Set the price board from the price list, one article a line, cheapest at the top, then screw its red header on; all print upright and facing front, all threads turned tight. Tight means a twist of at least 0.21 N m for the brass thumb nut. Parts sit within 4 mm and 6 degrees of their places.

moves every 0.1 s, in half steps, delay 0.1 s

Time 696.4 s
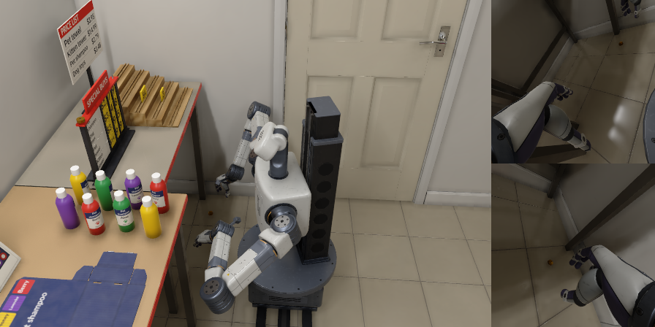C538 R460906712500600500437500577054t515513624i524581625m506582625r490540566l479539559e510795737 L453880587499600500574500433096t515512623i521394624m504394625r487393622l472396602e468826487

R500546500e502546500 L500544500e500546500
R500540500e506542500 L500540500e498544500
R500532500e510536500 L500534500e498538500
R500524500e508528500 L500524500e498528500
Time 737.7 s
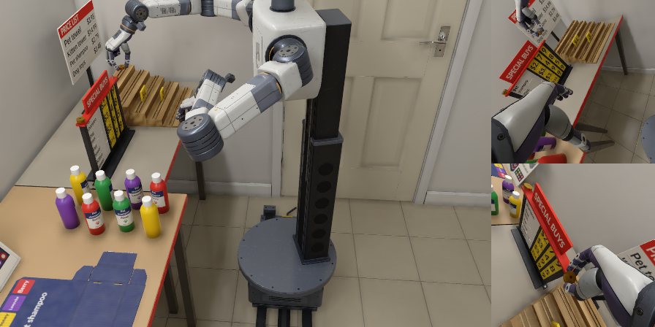C538 R372691660500600500413500451020t515527625i524562626m507561625r490540559l480538554e460653718 L453714588499600500574500433096t515512623i521394624m504394625r487393622l472396602e467662487

R458498490500476502500
R469510491500482502500
R481522497500488500500e483504484
R491520498
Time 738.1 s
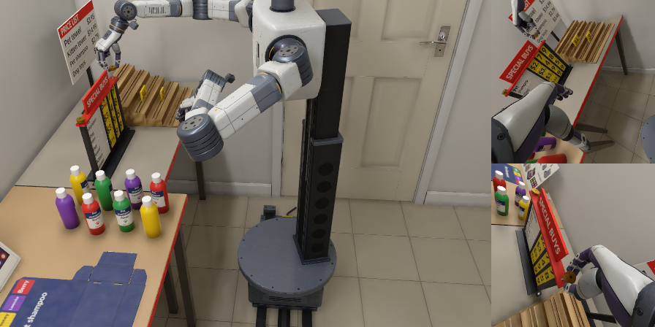C538 R364691658500600500421500438020t515527625i524562626m507561625r490540559l480538554e453654712 L452714587499600500574500433096t515512623i521394624m504394625r487393622l472396602e467662487

hold
hold
hold
R500506502
R500514502
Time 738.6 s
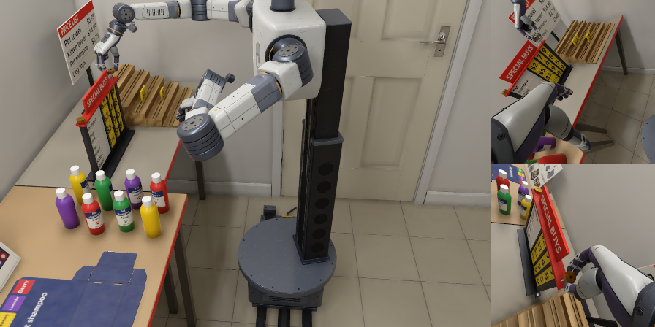C538 R362694657500600500423500436020t515527625i524562626m507561625r490540559l480538554e452654711 L453714588499600500574500433096t515512623i521394624m504394625r487393622l472396602e467662487

R499514502
R500510502
R500508500
R500508500
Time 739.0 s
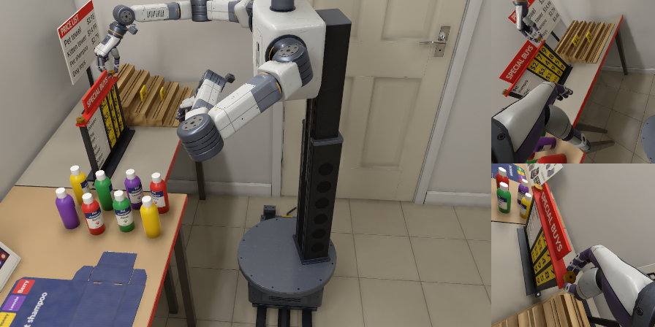C538 R362696658500600500423500436020t515527625i524562626m507561625r490540559l480538554e452655711 L453714588500600500574500433096t515512623i521394624m504394625r487393622l472396602e467662487

R500508500
R500508500
hold
R500502500
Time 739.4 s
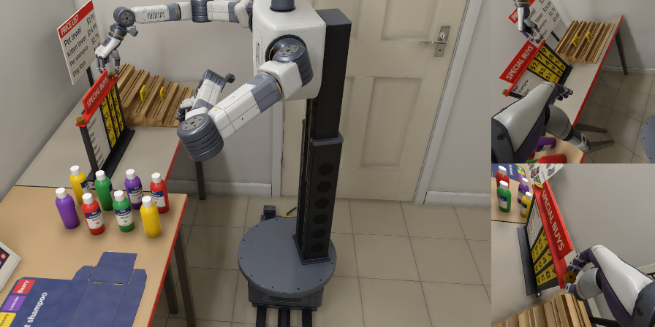C538 R362698658500600500423500436020t515527625i524562626m507561625r490540559l480538554e453656711 L453714588499600500574500433096t515512623i521394624m504394625r487393622l472396602e467662487

hold
hold
R500504500
R500508500500506500500
R500508500502536500500
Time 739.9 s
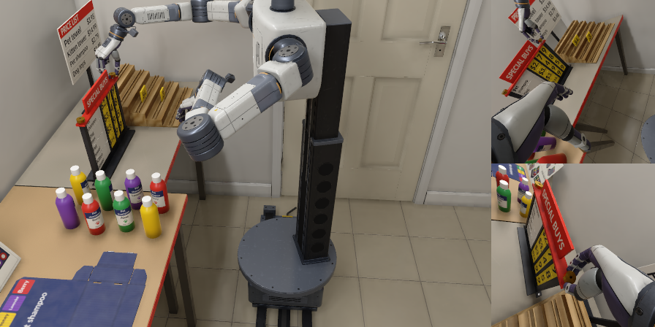C538 R362699658500600500423500437020t515527625i524562626m507561625r490540559l480538554e453656711 L453714588499600500574500433096t515512623i521394624m504394625r487393622l472396602e467662487

R502504501502568500500e509518504
R502504501500594500500e504542491
R502506501500610500500
R500504502500622500500
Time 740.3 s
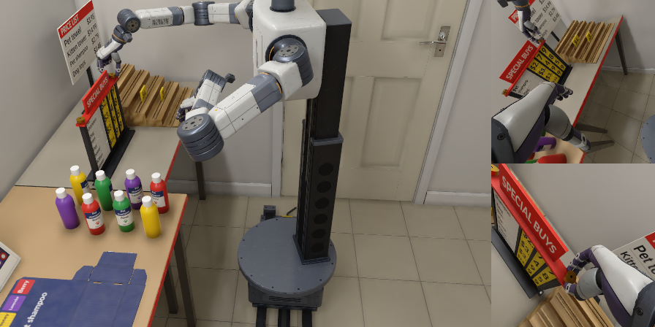C538 R362699658500600500402500479020t514527625i524563626m507561626r490540559l480538554e454659711 L453714588499600500574500433096t515512623i521394624m504394625r487393622l472396602e467662487

R502504501500626500500
R502504501500604500500
R502504501502560500500
hold
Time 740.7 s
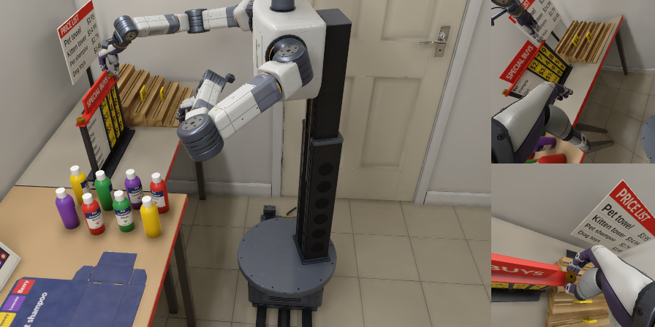C538 R363699658500600499414500551020t514527625i524563626m507561626r490540559l480538554e447664702 L453714587499600500574500433096t515512623i521394624m504394625r487393622l472396602e467662487

R500502502
hold
R500504500t501507499i499496499m500496499l500500501
R502504500t500503500i500499500m500499500l500500501
R501504498t500499500i500501500m500501500l501500500
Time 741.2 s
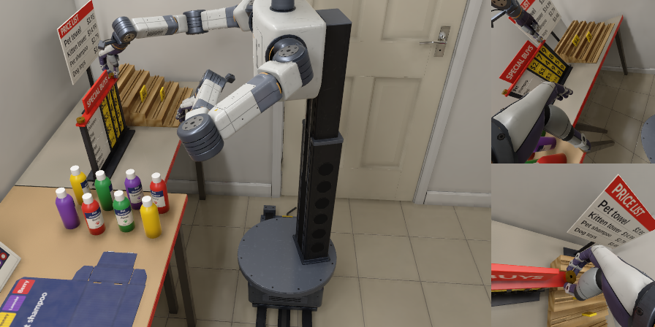C538 R363699658500600500416500554020t514527625i524563626m507561626r490540559l479538554e446664700 L453714587499600500574500433096t515512623i521394624m504394625r487393622l472396602e467662487

R503504497t500497500i500503500m500503500l500500499
R505504495t500495500i500505500m500505500
R503500495t500488499i500515499m500517499r500500502l500500502
Rt500491500i499515499m499517499r500499504
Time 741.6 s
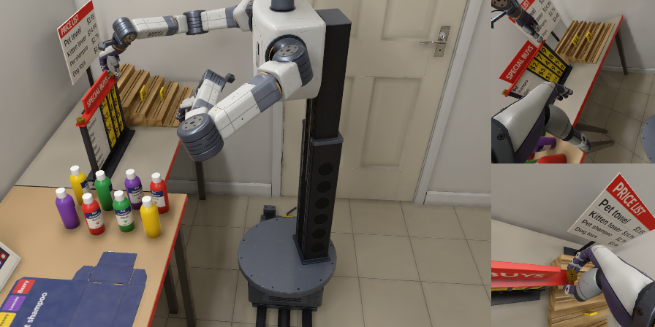C538 R363700658500600500416500554029t514523625i524568626m507566626r490541558l479538554e446665700 L453714588500600500574500433096t515512623i521394624m504394625r487393622l472396602e467662487

Rt501495499i500508499m499511499l500501504
R500500500t501499500i500501500m500501500
Ri500498500m500497500r500500502l500501503
Rr500501503l500499497
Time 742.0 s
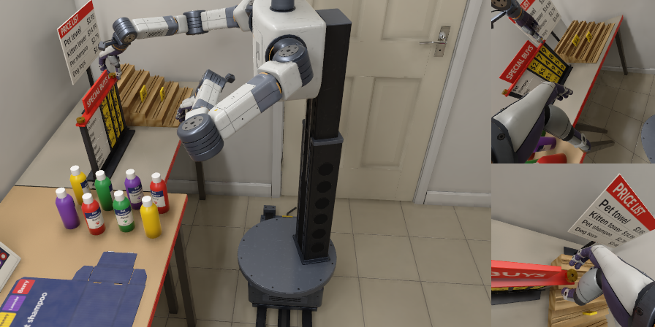C538 R363700658500600500416500554048t515516624i524579625m506579625r491540562l479539558e446665700 L453714588499600500574500433096t515512623i521394624m504394625r487393622l472396602e467662487

hold
hold
hold
hold
Rl501500500
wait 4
R500500523
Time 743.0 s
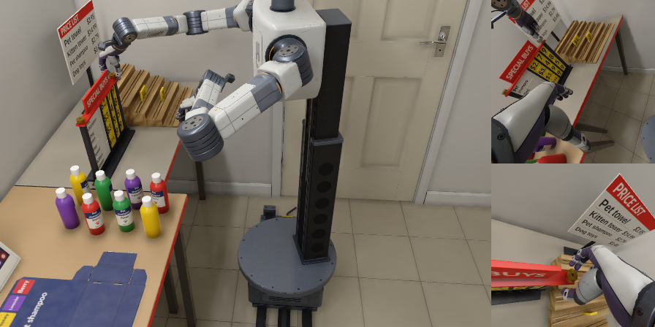C538 R363700658500600500416500554047t515516625i524578625m506577625r491541565l479538555e446665700 L453714588499600500574500433096t515512623i521394624m504394625r487393622l472396602e467662487

R497502544
R489502554
R481502546
R481502523
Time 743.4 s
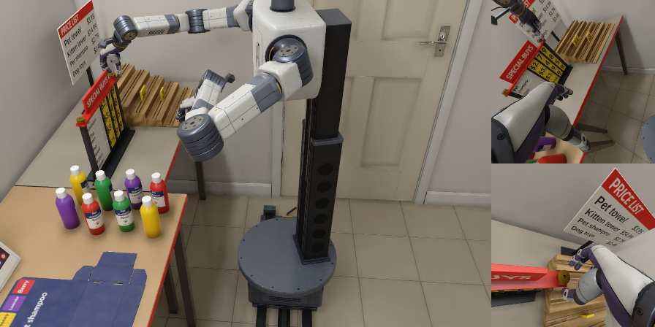C538 R363700664500600500416500554047t515516625i524578625m506577625r491541565l479538555e448664703 L453714588499600500574500433096t515512623i521394624m504394625r487393622l472396602e467662487

R485500500
R490500486
R493500487
R498500484t502500500
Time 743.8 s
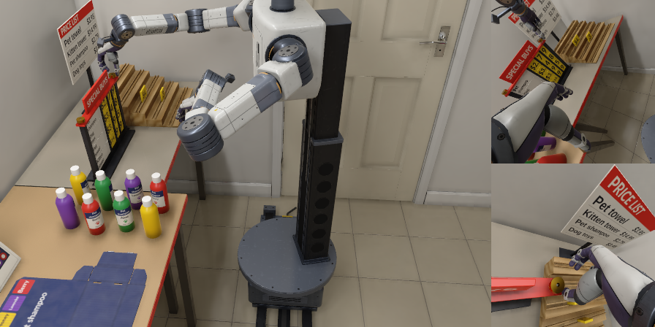C538 R360700666501600500416500554047t513516624i524578625m506577625r491541565l479538555e447664702 L453714588499600500574500433096t515512623i521394624m504394625r487393622l472396602e467662487

R503500481500498502500
R504500474499496502500
R502500475498494500500
R496500474500494500500
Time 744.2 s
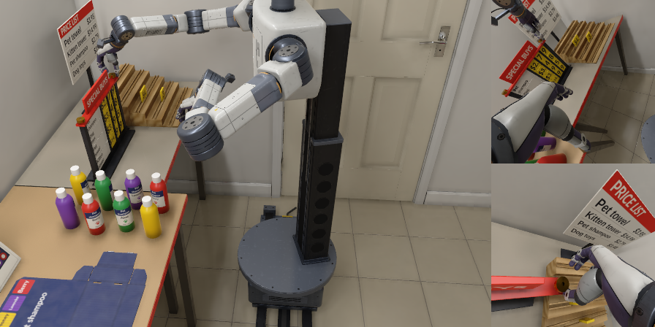C538 R360700664500600500415500553047t511516624i523578625m506577625r491541565l479538555e447664701 L453714588499600500574500433096t515512623i521394624m504394625r487393622l472396602e467662487

R490500476500496500500
R484500479500496500500
R482500484500496500500
R479500491500496500500
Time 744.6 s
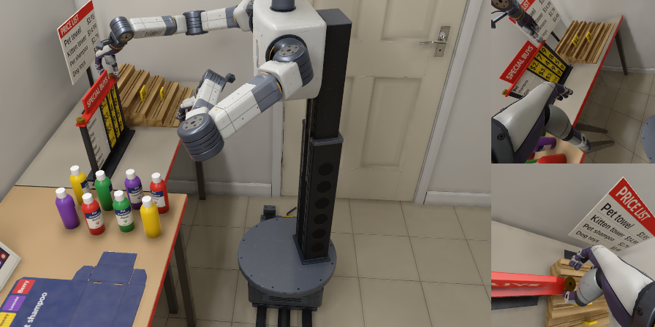C538 R359700659500600500413500550051t511511624i523578625m506577625r491541565l479538555e445665699 L453714588499600500574500433096t515512623i521394624m504394625r487393622l472396602e467662487

R477500498500496500500
R477500506500496500500
R480502511500496500500
R484502518500496502500
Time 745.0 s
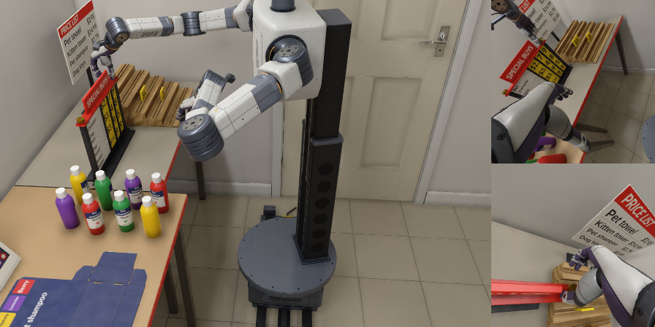C538 R355700658500600500412500547053t516510625i523578625m506577625r491541565l479538555e443665696 L453714587499600500574500433096t515512623i521394624m504394625r487393622l472396602e467662487

R489500521500494502500
R494500526
R499502527500496500500
R505502528500496500500
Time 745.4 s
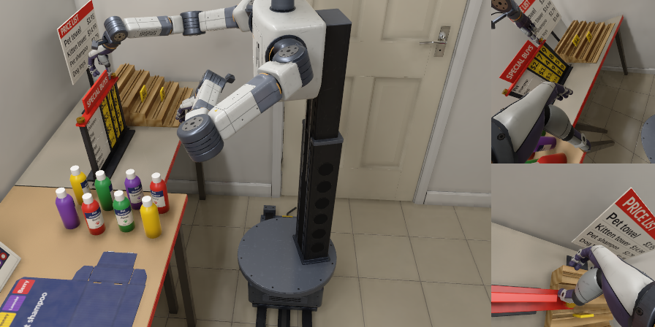C538 R353700660500600500410500544051t522512625i523578625m506577625r491541565l479538555e443664696 L453714587499600500574500433096t515512623i521394624m504394625r487393622l472396602e467662487

R513502528502494500500
R519504526501494498500
R526504520501494498500
R530506511500494498500
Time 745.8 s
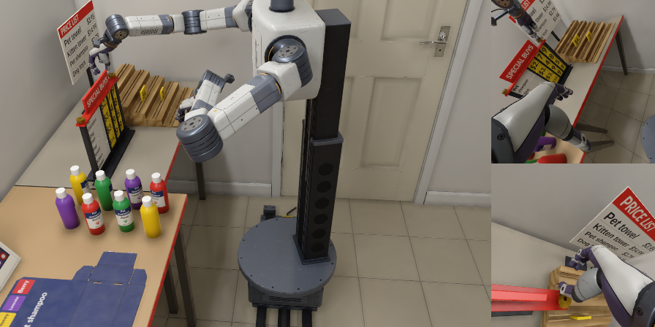C538 R353699663499600500409499542038t526525623i523578625m506577625r491541565l479538555e445664699 L452714587500600500574500433096t515512623i521394624m504394625r487393622l472396602e467662487

R529508501500492500500
R526508489500492500500
R518504481502494500500
R511502477502494500500
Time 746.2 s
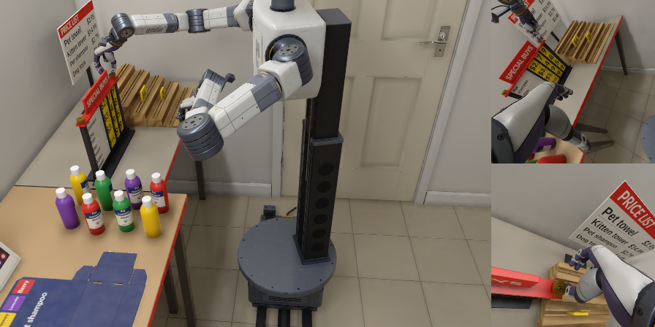C538 R358700665500600500408500539040t513523624i523578625m506577625r491541565l479538555e448664703 L453714588499600500574500433096t515512623i521394624m504394625r487393622l472396602e467662487

R506502474500494500500
R499502473
R494500475500496500500
R488500476500496500500
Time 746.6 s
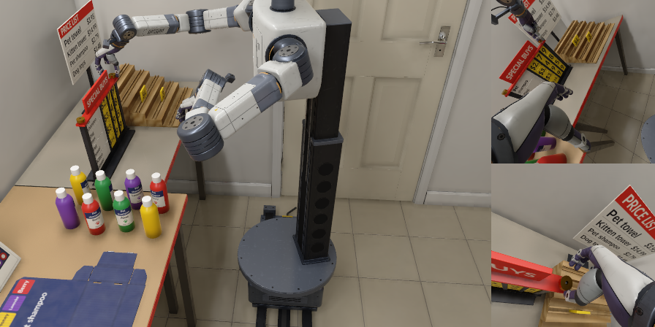C538 R359700661500600500406500535048t510514624i523578625m506577625r491541565l479538555e448665702 L453714588499600500574500433096t515512623i521394624m504394625r487393622l472396602e467662487

R483500482500496500500
R479500489500496500500
R477500498500496500500
R476500504500496500500
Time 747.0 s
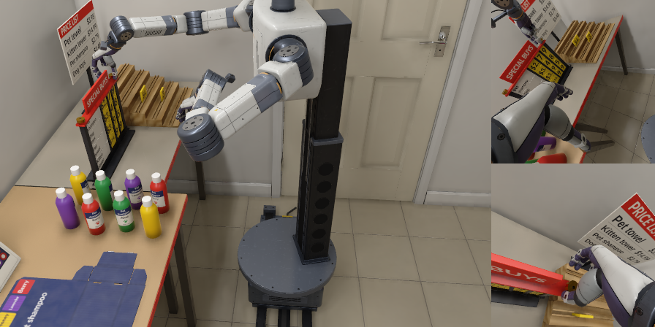C538 R357700657500600500405500532052t514510624i523578625m506577625r491541565l479538555e446665699 L453714587499600500574500433096t515512623i521394624m504394625r487393622l472396602e467662487

R480500509500494502500
R481500515e499490504
R487502522500496500500
R492502527500496500500
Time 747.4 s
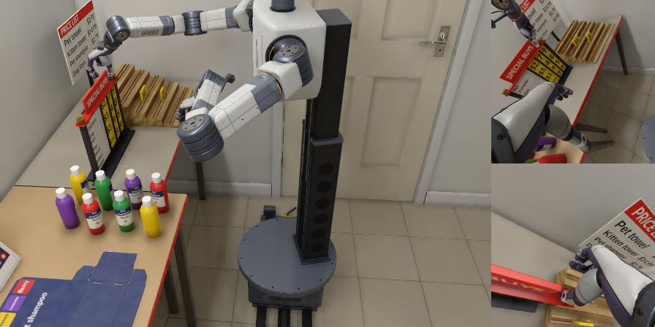C538 R353700657500600500404500529052t519510625i523578625m506577625r491541565l479538555e444664698 L453714587499600500574500433096t515512623i521394624m504394625r487393622l472396602e467662487

R499502527500494500500
R505502530
R512502530500494500500
R517504527502494500500
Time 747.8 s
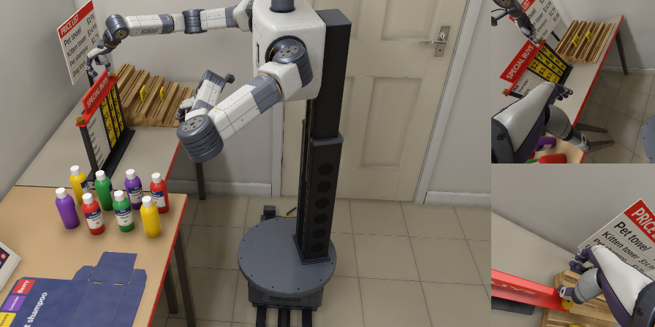C538 R352700659500600500404500527044t525518624i523578625m506577625r491541565l479538555e445663700 L452714587500600500574500433096t515512623i521394624m504394625r487393622l472396602e467662487

R522506521502494500500
R528506512501494498500
R530508503500494498500
R526506489500492500500
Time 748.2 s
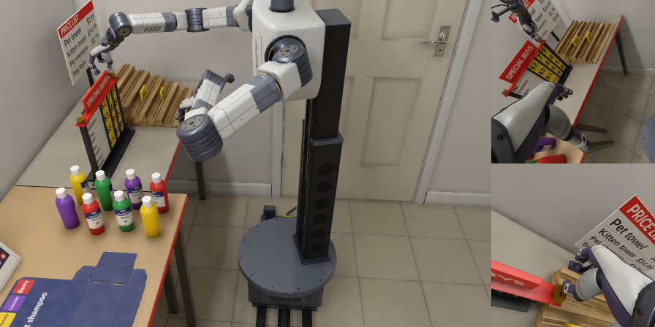C538 R354699664500600500403500524034t517529623i523578625m506577625r491541565l479538555e448663703 L452714588500600500574500433096t515512623i521394624m504394625r487393622l472396602e467662487

R520504481
R513502476500494500500
R508502473500494500500
R501502473500494500500
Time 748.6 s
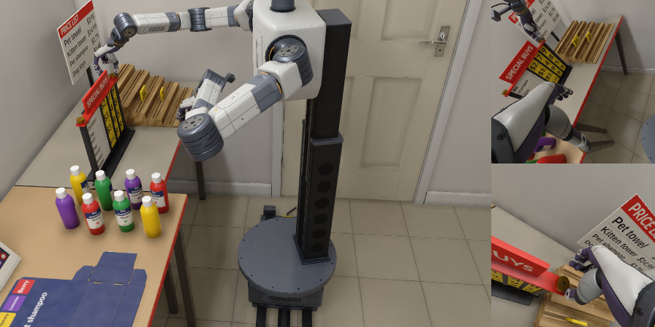C538 R358700662500600500402500520045t510518624i523578625m506577625r491541565l479538555e450664705 L453714588499600500574500433096t515512623i521394624m504394625r487393622l472396602e467662487

R496502474500496500500
R488500478500496500500
R485500481500496500500
R480500486500496500500
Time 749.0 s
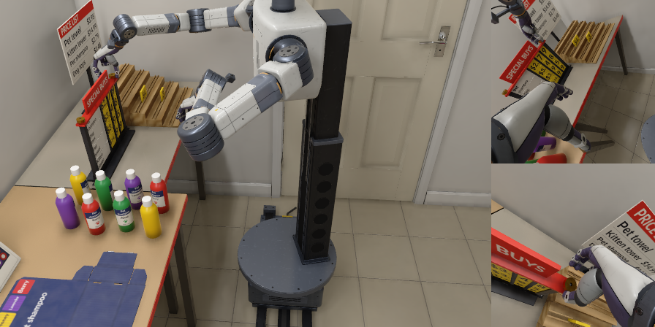C538 R358700657500600500401500517052t511511624i523578625m506577625r491541565l479538555e448664703 L453714588499600500574500433096t515512623i521394624m504394625r487393622l472396602e467662487

R477500491500496500500
R478500501500496500500
R477500508500494500500
R481502515
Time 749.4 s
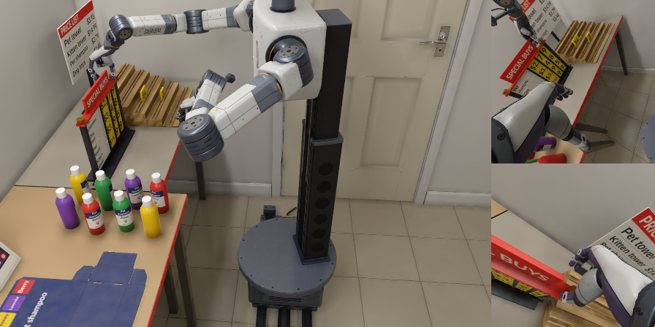C538 R355700655500600500401500514054t516509625i523578625m506577625r491541565l479538555e446664700 L453714587499600500574500433096t515512623i521394624m504394625r487393622l472396602e467662487

R484502518500496502500
R489502523500496502500
R495502528500494500500
R501502531500494500500
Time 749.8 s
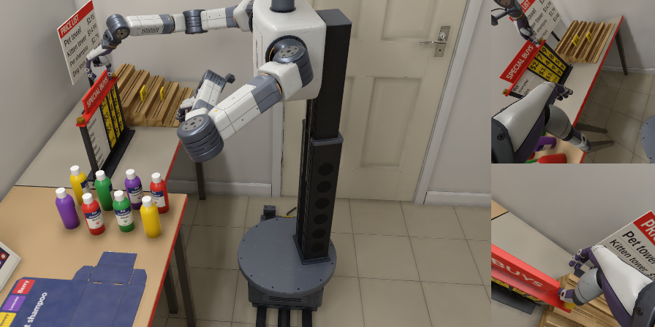C538 R352700656500600500401500511050t522513625i523578625m506577625r491541565l479538555e445664700 L453714587499600500574500433096t515512623i521394624m504394625r487393622l472396602e467662487

R508504531
R517504527502494500500
R522506521
R526506514501494498500
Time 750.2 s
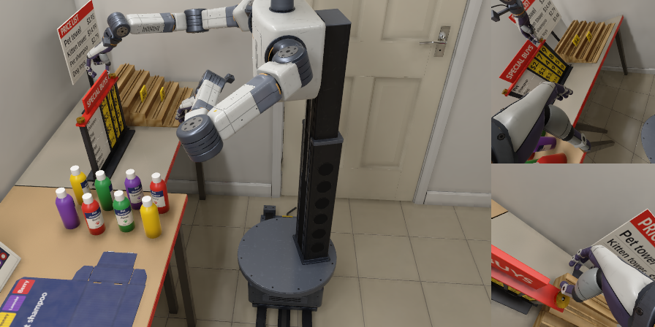C538 R352699660499600500400499508036t523527623i523578625m506577625r491541565l479538555e447663702 L452714587500600500574500433096t515512623i521394624m504394625r487393622l472396602e467662487

R528508503500494498500
R527506493500492500500
R523504484
R515502478500494500500
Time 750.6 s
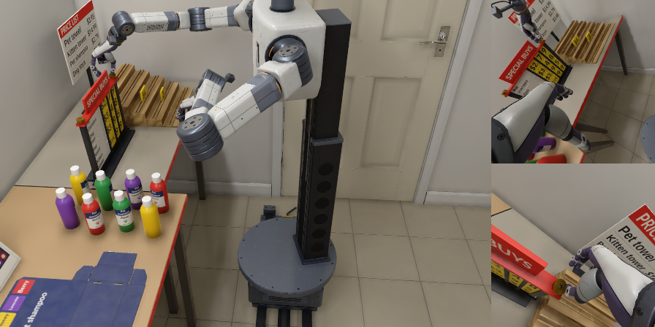C538 R356700662500600500400500505040t512522624i523578625m506577625r491541565l479538555e450664706 L453714588500600500574500433096t515512623i521394624m504394625r487393622l472396602e467662487

R510502475500494500500
R504502474500494500500
R499502473500496500500
hold
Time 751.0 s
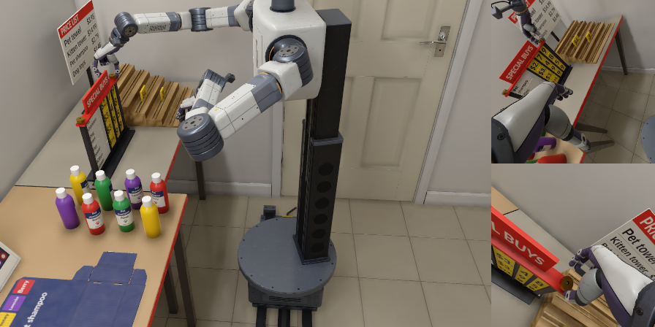C538 R359700659500600500400500501049t509513624i523578625m506577625r491541565l479538555e450664706 L453714588499600500574500433096t515512623i521394624m504394625r487393622l472396602e467662487

hold
R497500497
hold
hold
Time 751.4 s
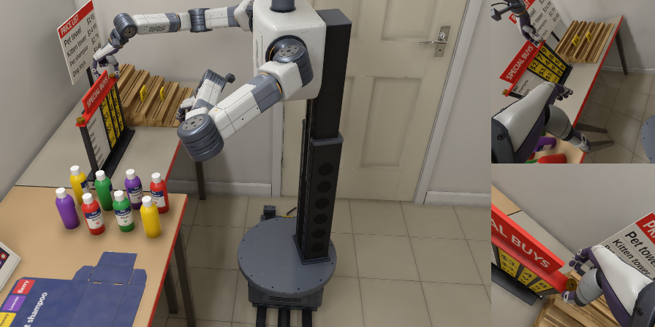C538 R359700656500600501400500500052t512511624i523578625m506577625r491541565l479538555e450664705 L453714588499600500574500433096t515512623i521394624m504394625r487393622l472396602e467662487

R492500492500498500500
R486500487500496500500
R482500486500494500500
R479500491
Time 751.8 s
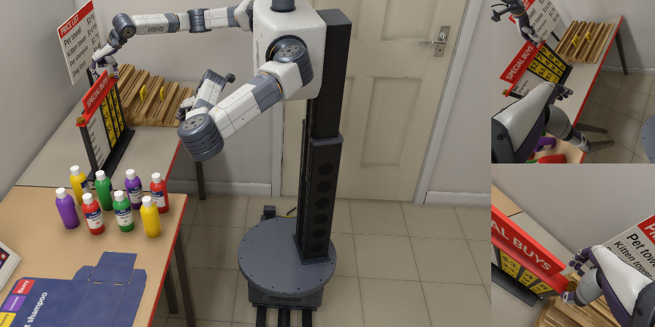C538 R357700655500600500400500498053t514509624i523578625m506577625r491541565l479538555e449664704 L453714588499600500574500433096t515512623i521394624m504394625r487393622l472396602e467662487

R477502498500496500500e489490490
R479502505500496500500e492492494
R481502513500494500500
R482502519
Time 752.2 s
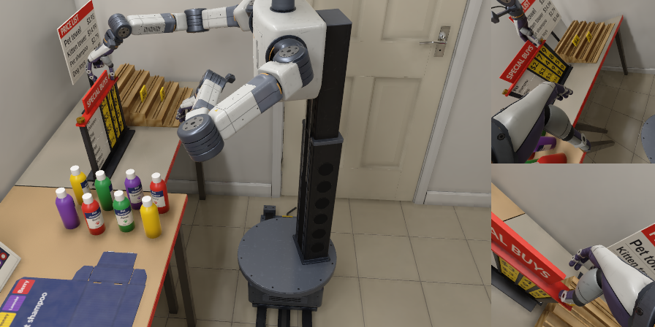C538 R354700654500600500400500495053t519510625i523578625m506577625r491541565l479538555e446663701 L453714587499600500574500433096t515512623i521394624m504394625r487393622l472396602e467662487

R487502524500496502500
R492502527500496502500
R501504531500494500500
R508504531500494500500
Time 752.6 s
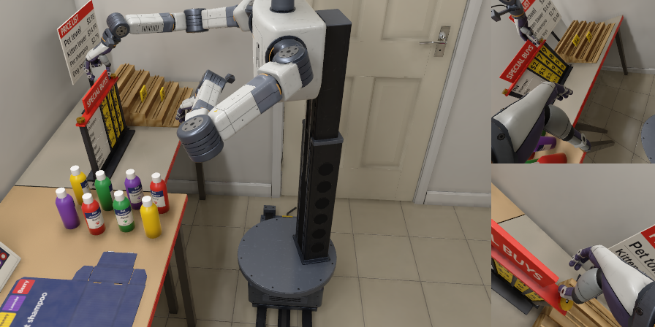C538 R351700656500600500400500492044t524519624i523578625m506577625r491541565l479538555e446663701 L453714587499600500574500433096t515512623i521394624m504394625r487393622l472396602e467662487

R515506527502494500500
R520506522502494500500
R524508515501494498500
R528508505500494498500
